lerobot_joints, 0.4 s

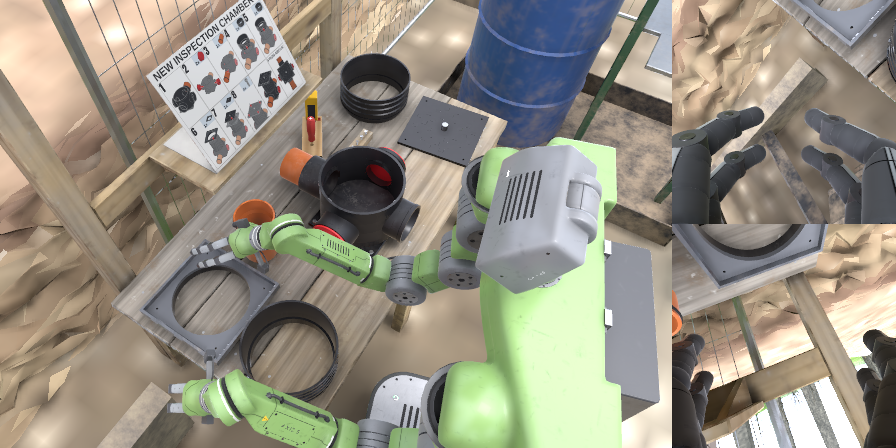R joints -4 4 21 95 15 -80 -33, 680 -182 314, 79 -6 -60, 33 88 35, 126, tips 18 -74 147, 18 74 146, -18 74 146, -18 -74 146. L joints 3 -10 48 89 44 -113 58, 592 196 320, 56 -8 -82, -78 -39 -49, 33, tips 18 24 146, 18 -25 147, -18 -24 146, -18 24 147. Torso joints 693. Base. Camera 209 424 1474, 14 -53 -83, -96 -26 0
{"right_j1.pos": -4.4, "right_j2.pos": 4.4, "right_j3.pos": 20.9, "right_j4.pos": 94.9, "right_j5.pos": 15.4, "right_j6.pos": -80.0, "right_j7.pos": -33.5, "right_grip.pos": 100, "right_thumb_x.pos": 18.0, "right_thumb_y.pos": -74.2, "right_thumb_z.pos": 146.8, "right_index_x.pos": 18.4, "right_index_y.pos": 73.8, "right_index_z.pos": 146.2, "right_middle_x.pos": -18.4, "right_middle_y.pos": 74.0, "right_middle_z.pos": 146.2, "right_ring_x.pos": -18.4, "right_ring_y.pos": -73.8, "right_ring_z.pos": 146.5, "left_j1.pos": 3.0, "left_j2.pos": -9.9, "left_j3.pos": 48.1, "left_j4.pos": 88.7, "left_j5.pos": 43.5, "left_j6.pos": -113.1, "left_j7.pos": 58.2, "left_grip.pos": 26, "left_thumb_x.pos": 18.4, "left_thumb_y.pos": 24.3, "left_thumb_z.pos": 146.3, "left_index_x.pos": 18.4, "left_index_y.pos": -24.5, "left_index_z.pos": 146.7, "left_middle_x.pos": -18.4, "left_middle_y.pos": -23.7, "left_middle_z.pos": 146.4, "left_ring_x.pos": -18.4, "left_ring_y.pos": 24.0, "left_ring_z.pos": 146.6, "t1.pos": 692.8, "forward.pos": 0.0, "left.pos": 0.0, "turn_left.pos": 0.0}

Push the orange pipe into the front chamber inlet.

{"right_j1.pos": -6.3, "right_j2.pos": 9.0, "right_j3.pos": 19.6, "right_j4.pos": 89.1, "right_j5.pos": 10.7, "right_j6.pos": -82.3, "right_j7.pos": -46.1, "right_grip.pos": 100, "right_thumb_x.pos": 18.0, "right_thumb_y.pos": -74.2, "right_thumb_z.pos": 146.8, "right_index_x.pos": 18.4, "right_index_y.pos": 73.7, "right_index_z.pos": 146.2, "right_middle_x.pos": -18.4, "right_middle_y.pos": 73.9, "right_middle_z.pos": 146.3, "right_ring_x.pos": -18.4, "right_ring_y.pos": -73.8, "right_ring_z.pos": 146.1, "left_j1.pos": 3.0, "left_j2.pos": -10.0, "left_j3.pos": 48.1, "left_j4.pos": 88.7, "left_j5.pos": 43.6, "left_j6.pos": -113.2, "left_j7.pos": 58.2, "left_grip.pos": 26, "left_thumb_x.pos": 18.4, "left_thumb_y.pos": 24.4, "left_thumb_z.pos": 146.3, "left_index_x.pos": 18.4, "left_index_y.pos": -24.4, "left_index_z.pos": 146.7, "left_middle_x.pos": -18.4, "left_middle_y.pos": -23.9, "left_middle_z.pos": 146.4, "left_ring_x.pos": -18.4, "left_ring_y.pos": 23.4, "left_ring_z.pos": 146.3, "t1.pos": 692.8, "forward.pos": 0.0, "left.pos": 0.0, "turn_left.pos": 0.0}
